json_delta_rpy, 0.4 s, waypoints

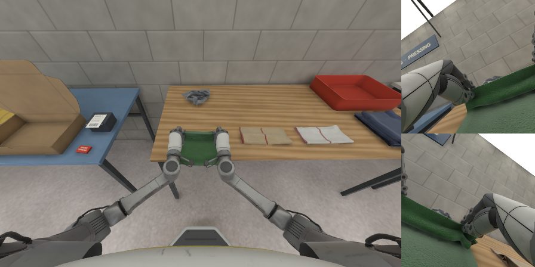R 630 -84 57, 84 11 -53, 54 -9 84, 0, tips 17 41 135, 27 55 136, 7 59 137, -11 51 132. L 632 104 57, 84 -10 -54, -55 -10 -83, 3, tips 17 -42 134, 28 -59 137, 7 -62 140, -11 -52 132. Base. Head 0 49. Camera 132 1 623, 66 0 -75, 0 -100 0

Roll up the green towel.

{"right": {"position": {"x": -14.0, "y": -1.2, "z": -3.6}, "rotation": {"roll": 0.3, "pitch": -2.2, "yaw": -0.4}, "thumb": {"thumb_x": 5.1, "thumb_y": 39.1, "thumb_z": -19.2}, "index": {"index_x": -8.4, "index_y": -22.6, "index_z": -10.5}, "middle": {"middle_x": -1.5, "middle_y": -14.7, "middle_z": -8.1}, "ring": {"ring_x": 0.0, "ring_y": -0.3, "ring_z": -0.1}}, "left": {"position": {"x": -13.8, "y": 1.1, "z": -3.1}, "rotation": {"roll": 0.0, "pitch": -2.4, "yaw": 0.5}, "grip": 0.00, "thumb": {"thumb_x": 4.4, "thumb_y": -35.6, "thumb_z": -17.2}, "index": {"index_x": -8.6, "index_y": 25.7, "index_z": -11.7}, "middle": {"middle_x": -1.7, "middle_y": 19.8, "middle_z": -10.3}, "ring": {"ring_x": 0.0, "ring_y": 0.2, "ring_z": -0.1}}, "base": {"forward": -0.1, "left": -0.2, "turn_left": 0.0}}
